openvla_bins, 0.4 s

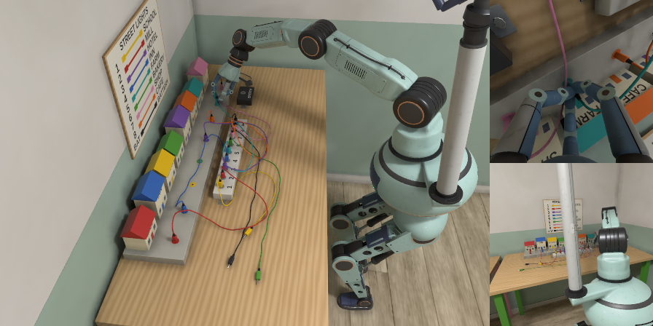R -106 -265 1684, -42 82 38, -72 -6 -69, 0, tips 0 -2 141, 11 2 145, -10 3 144. Base. Camera 1790, -2 -72 -69

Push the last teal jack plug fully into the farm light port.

127 127 127 143 143 112 15 128 102 143 158 146 151 99 145 152 128 128 128
